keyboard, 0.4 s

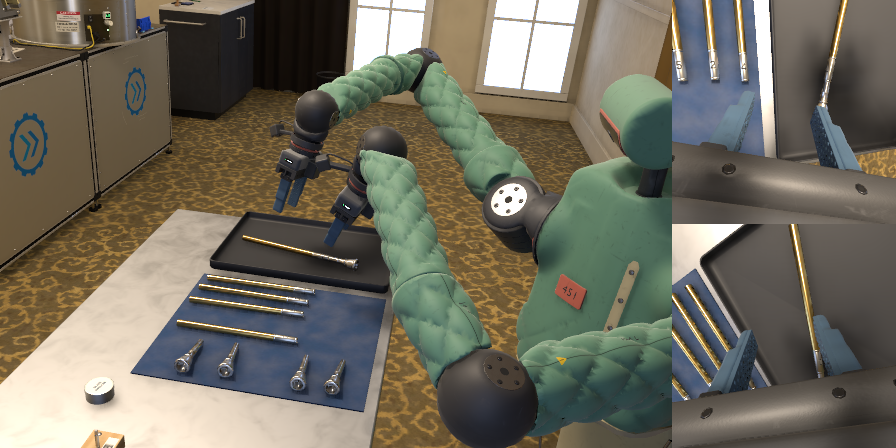R -71 553 1297, -26 96 -5, 42 16 90, 55. L 38 545 1156, -31 90 30, 42 -16 89, 55. Camera 679, 3 42 91, 100 -6 0

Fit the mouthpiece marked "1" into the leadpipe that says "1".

R> a1 r7 L> a2 r6 s7
